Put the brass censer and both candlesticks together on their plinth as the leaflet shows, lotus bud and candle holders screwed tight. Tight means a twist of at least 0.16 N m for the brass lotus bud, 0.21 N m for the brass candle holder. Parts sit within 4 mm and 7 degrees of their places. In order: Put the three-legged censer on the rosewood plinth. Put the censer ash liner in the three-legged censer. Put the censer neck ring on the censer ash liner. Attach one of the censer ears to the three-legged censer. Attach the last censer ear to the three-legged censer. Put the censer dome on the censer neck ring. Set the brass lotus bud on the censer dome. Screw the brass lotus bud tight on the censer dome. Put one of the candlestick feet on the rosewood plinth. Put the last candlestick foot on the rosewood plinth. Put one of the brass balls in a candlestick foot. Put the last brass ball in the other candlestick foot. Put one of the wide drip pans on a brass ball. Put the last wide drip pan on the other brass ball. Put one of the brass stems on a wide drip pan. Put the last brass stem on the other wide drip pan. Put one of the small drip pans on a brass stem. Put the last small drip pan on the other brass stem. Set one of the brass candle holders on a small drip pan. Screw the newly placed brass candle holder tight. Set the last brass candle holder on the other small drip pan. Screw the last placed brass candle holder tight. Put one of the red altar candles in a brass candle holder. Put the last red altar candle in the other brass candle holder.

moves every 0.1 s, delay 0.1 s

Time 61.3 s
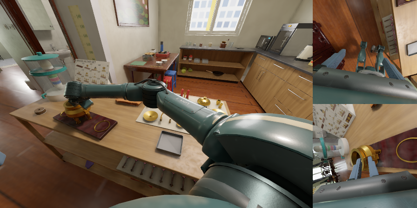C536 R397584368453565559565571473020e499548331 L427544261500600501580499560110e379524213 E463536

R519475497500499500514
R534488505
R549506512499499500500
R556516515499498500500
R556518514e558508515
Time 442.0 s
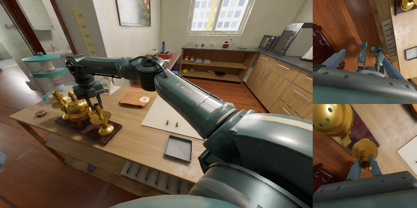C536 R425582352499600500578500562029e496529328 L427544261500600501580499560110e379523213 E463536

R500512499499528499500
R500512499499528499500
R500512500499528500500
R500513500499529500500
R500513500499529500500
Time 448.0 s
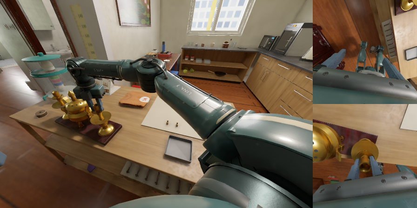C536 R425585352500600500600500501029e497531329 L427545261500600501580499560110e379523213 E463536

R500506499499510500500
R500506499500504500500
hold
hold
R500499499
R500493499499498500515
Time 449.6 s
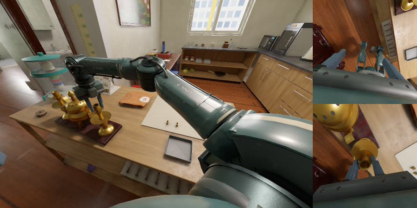C536 R425583351500600500566500575037e497530328 L427544261500600501580499560110e379523213 E463536

R500500500500500500482
hold
hold
hold
hold
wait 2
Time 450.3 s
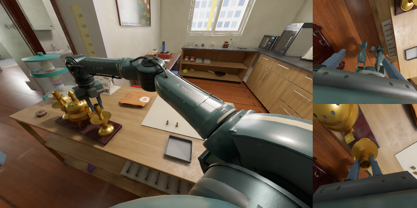C536 R425583351500600500566500575030e497530328 L427544261500600501580499560110e379523213 E463536

hold
R500500500500501500500
R500502500500504500500
R500504500500508500500
R499507500500513500500
R499510500500516500500
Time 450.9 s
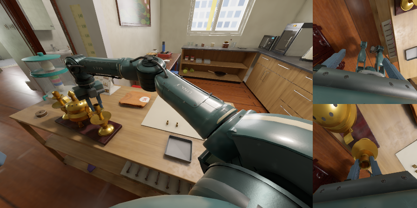C536 R425583351500600500571500571029e497530328 L427544261500600501580499560110e379523213 E463536

R499511500500521500500
R500512501499525499500
R500513501499529499500
R500513500499529499500
R500513500499522500500
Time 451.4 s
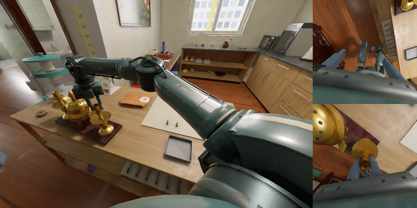C536 R425583352500600500593500536029e496529328 L427545261500600501580499560110e379523213 E463536

R500513500499514500500
R500513500499510499500
R500514500499510499500
R500514500499510500500
R500514500499510500500
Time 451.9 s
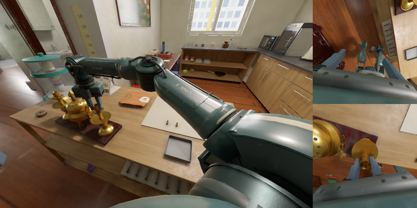C536 R424583352500600501600500510029e496529328 L427544261500600501580499560110e378523213 E463536

R500514500499509499500
R500514500499507499500
R500514500499507500500
R500514500499507500500
R500514500499507499500
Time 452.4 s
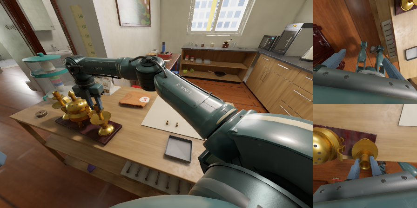C536 R425583352500600501600500496029e496529328 L427544261500600501580499560110e379523213 E463536

R500514500499506500500
R500514500499504500500
hold
hold
R499507500499502500514
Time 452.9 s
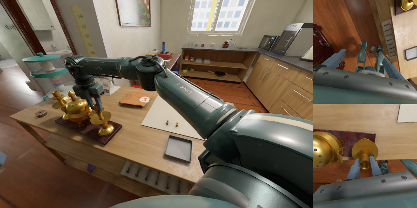C536 R425583352500600501599500490029e496529328 L427544261500600501580499560110e379523213 E463536

R499502500499502500513
R500501500
R500499500
hold
hold
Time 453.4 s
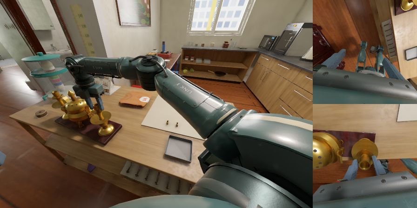C536 R425583351500600500599500488042e497529328 L427544261500600501580499560110e379523213 E463536

hold
hold
R500491500
R501482501
R504472503
R511469507501501499497
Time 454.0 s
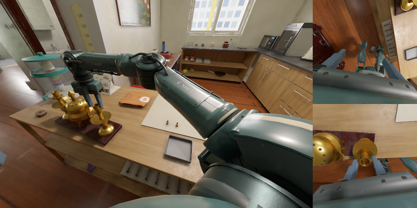C536 R425577352500600500599500488042e497527328 L427544261500600501580499560110e379523213 E463536

R527482518504503499500
R543500528507505499500
R551509534508506499500
R552511534508505498500
R551512532507505498500e544496514
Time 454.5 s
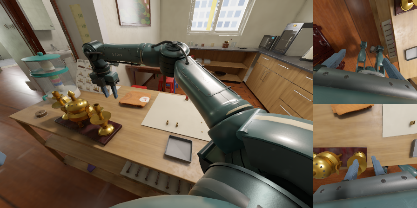C536 R445573365501599511598501480039e513521335 L427544261500600501580499560110e379523212 E463536

R551512532507506498500
R552512533508506498500
R551512533508505497500
R550511533507505497500
R551511533507506497500
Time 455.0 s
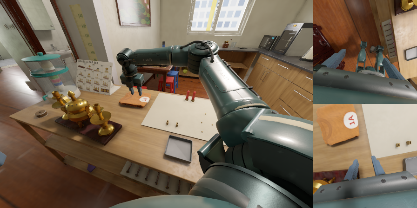C536 R473579384507596525596501470039e537521342 L427544261500600501580499560110e379523213 E463536

R552512532508506497500
R551512532508506497500e529504499
R551511532507505497500
R552511532507505497500
R552511532507506496500
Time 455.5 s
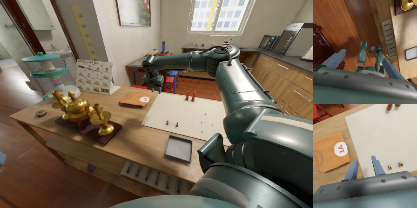C536 R502585403515591537592501460039e555524342 L427545261500600501580499560110e379523213 E463536

R551511533508506496500
R551511533508505496500e519515498
R552511532507505496500
R552511532507506496500
R551511532507506496500
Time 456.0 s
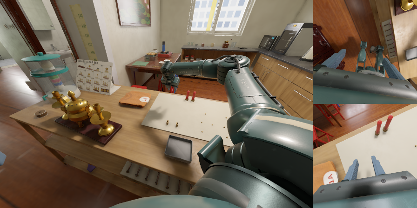C536 R530592421526584547587501450039e565531341 L427544261500600501580499560110e379523213 E463536

R551511531507505496500
R552511532507505496500
R550510531507505496500
R544509527507505496500
R533507520505504496500
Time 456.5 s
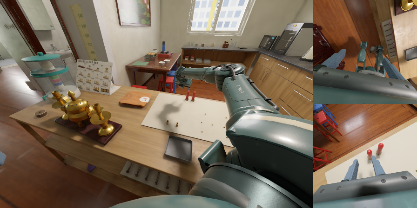C536 R558598439537576554581501442039e567538341 L427544261500600501580499560110e379523213 E463536

R520504513503502498500
R508501507
hold
hold
hold
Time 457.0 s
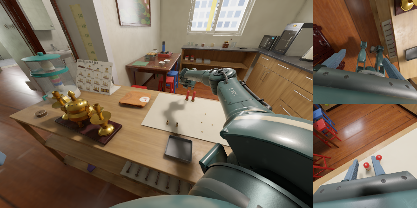C536 R566600444541573555579502439039e563542343 L427544261500600501580499560110e379523213 E463536

R500506500
R500513501
R500520501
R500524500
R500522500
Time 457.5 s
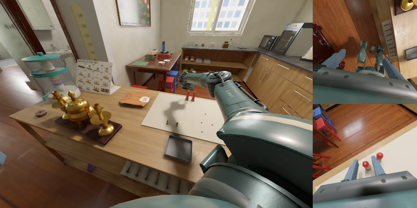C536 R566606444541573555579502439039e561545343 L427544261500600501580499560110e379523213 E463536

R500519500
R500515500
R499511500
R500505500
hold
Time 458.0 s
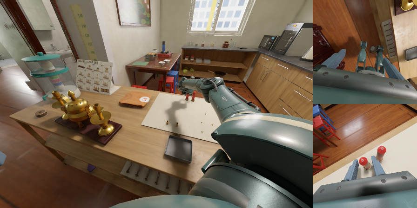C536 R566615444541573555579502439039e557551343 L427544261500600501580499560110e379523213 E463536

hold
R500500500500500499475
R500500500
R500500500500500500500
hold
R500500500
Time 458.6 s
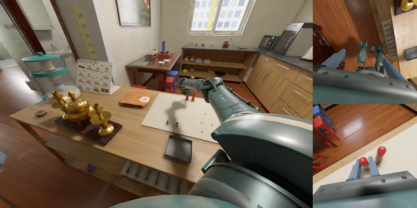C536 R566615444541572555579501439020e557551343 L427544261500600501580499560110e379523213 E463536

hold
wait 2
R500493500
R499486500
R499481499
R497477498500499500500
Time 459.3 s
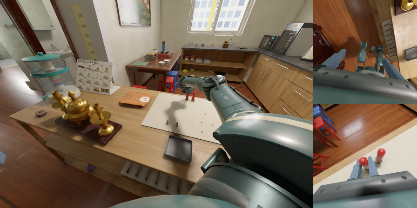C536 R566611444541572555579501439019e558549343 L427544261500600501580499560110e379523213 E463536

R492468494500498500500
R485462489500496500500
R472467480500495500500
R461476473500495500500
R455484469500495500500
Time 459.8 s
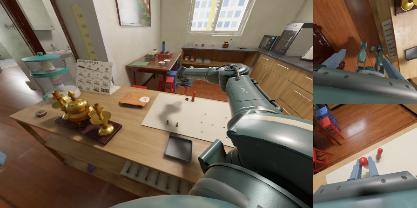C536 R556593437537572559583502445019e569538340 L427544261500600501580499560110e379523213 E463536

R453488467499495500500
R453489467499495500500e501490498
R451488467500495500500e494489501
R451489466500495500500e491490502
R452489466499495500500
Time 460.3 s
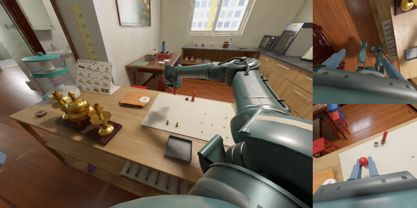C536 R530585418531571563589502454019e572532339 L427544261500600501580499560110e379523213 E463536

R452489466499495500500
R452489466499495500500
R451489467499494500500e477489505
R452489467500495500500e472488505
R452489466500495500500e470488504
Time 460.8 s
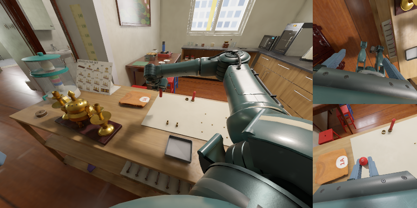C536 R504579399525571565593501463019e563527341 L427544261500600501580499560110e379523213 E463536

R453489467500495500500e468489503
R452488467499495500500e466490502
R452488466499494500500e464491500
R453489467500495500500e463491498
R453488467500495500500e460490495
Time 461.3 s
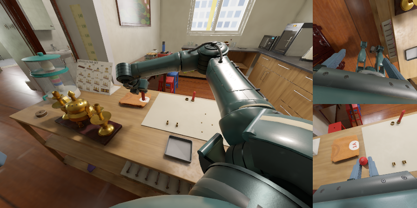C536 R478573380518572567596501473019e545521342 L427545261500600501580499560110e379523213 E463536

R452489466500495500500
R452488466500494500500
R453488467500494500500
R453488467500495500500
R453489467500495501500
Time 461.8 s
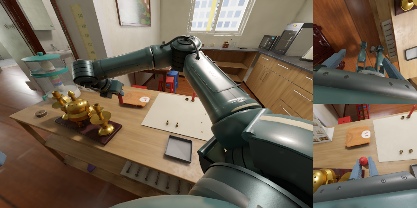C536 R452566360512571569598501483019e521517337 L427544261500600501580499560110e379523213 E463536

R453489467500494501500
R455489468500494500500
R459489470500495500500e464494474
R470492478500497500500e475496479
R481495487500498501500
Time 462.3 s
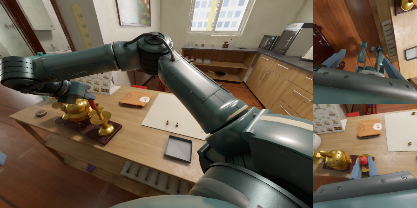C536 R428560342505572570600500492019e499515325 L427544261500600501580499560110e379523213 E463536

R491498494
hold
hold
hold
hold
R501501509
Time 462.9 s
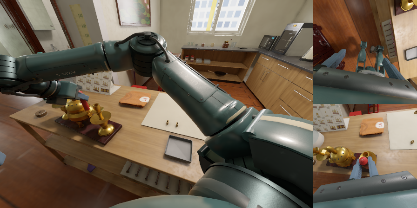C536 R424559340504572569600501493019e495515321 L427544261500600501580499560110e379523213 E463536

R501502519
R502503526501500499500
R502504529
R501506522
R501507512
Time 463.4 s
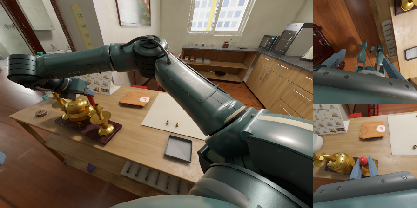C536 R425561352505571570600500493019e497516324 L427544261500600501580499560110e379523213 E463536

R500504505
hold
hold
hold
R501502499
R501504499
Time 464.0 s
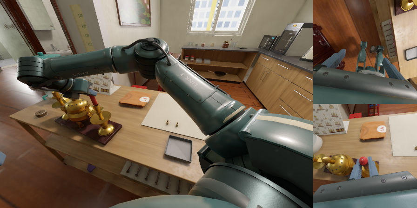C536 R425562354505571570600500493019e497518325 L427544261500600501580499560110e379523213 E463536

R500506500
R500506500
R500506500
R500507500
R500508500
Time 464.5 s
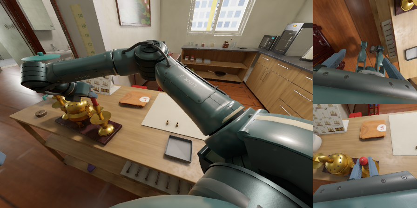C536 R425566354505571570600500493019e497519325 L427544261500600501580499560110e379523213 E463536

R500508500
R500508500
R500507500
hold
hold
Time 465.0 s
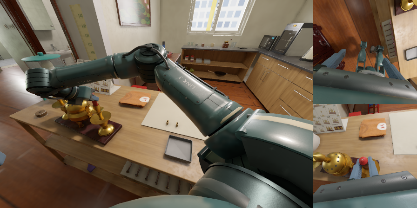C536 R425569354505571570600501493019e497521326 L427544261500600501580499560110e379523213 E463536

R500502500499500500515
R500501500
hold
hold
hold
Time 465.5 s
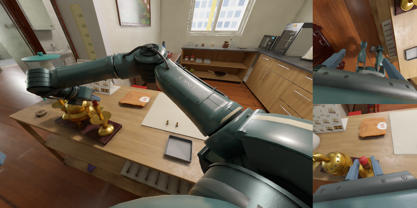C536 R425570354505572570600501493034e497521326 L427544261500600501580499560110e379523213 E463536

hold
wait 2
R500492500
R500483500
R500475500
R502471501
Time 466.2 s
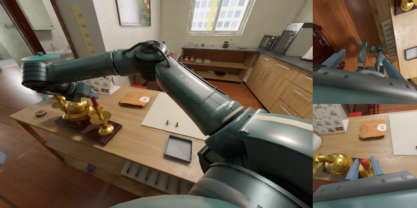C536 R425564354504572570600501493034e497519326 L427544261500600501580499560110e379523213 E463536

R512471507
R525478514500500500506
R538494521499500500500
R547509526498501500500
R550516528498501500500
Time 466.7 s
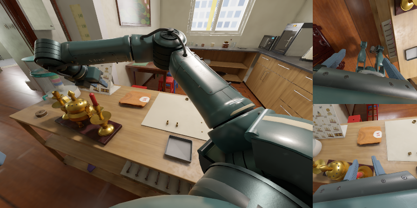C536 R438555361504572569600501493040e508513330 L427544261500600501580499560110e379523213 E463536

R550517527498501500500
R549516527e548504514
R549516527499501500500
R550516527498501500500
R549516527
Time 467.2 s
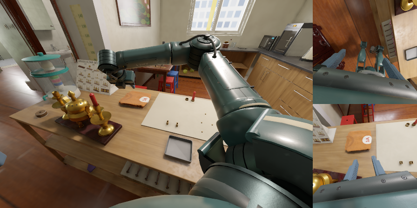C536 R466564377505574567600501491040e536517340 L427545261500600501580499560110e379523213 E463536

R550516528498500500500
R549516527498501500500
R549516527
R550516527499501500500e541511492
R550516527498500500500
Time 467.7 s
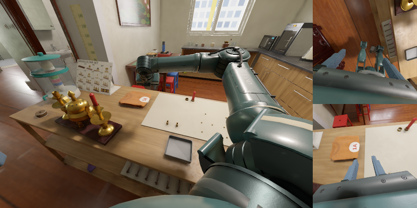C536 R493573393506576565600501490040e561525341 L427545261500600501580499560110e379523213 E463536

R549515527498500500500
R549515527499501500500
R550516527499501500500
R550516528499501500500
R549515528499501500500
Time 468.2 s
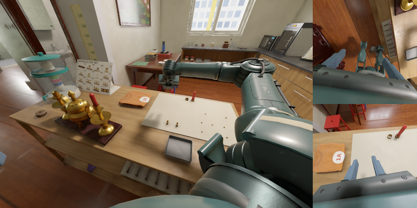C536 R521581409506578562599501489040e580532335 L427544261500600501580499560110e379523213 E463536

R550515527498501500500e515506491
R549515527
R549515527499500501500
R549516526
R550516527499501500500
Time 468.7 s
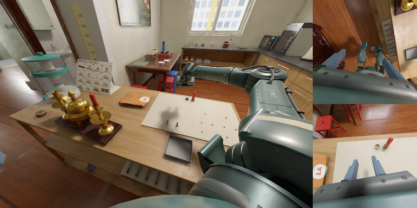C536 R548590424506580560599501489040e588537331 L427544261500600501580499560110e379523213 E463536

R548516527498501500500
R547515526
R542513524
R532510518500501500500
R519506511
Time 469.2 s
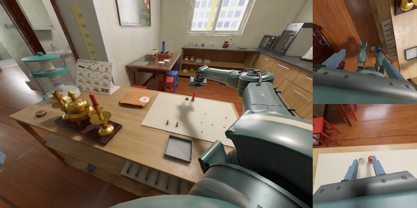C536 R573599439506582558599502488040e584541333 L427544261500600501580499560110e379523213 E463536

R507502505500500500500
R502501502
hold
R499500500
R499500500
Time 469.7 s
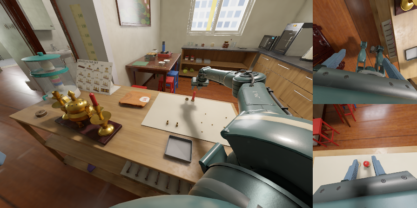C536 R577600441506582557599502487040e581542335 L427544261500600501580499560110e379523213 E463536

R500505500
R500512500
R500519500499500500500
R500524500
R499523500
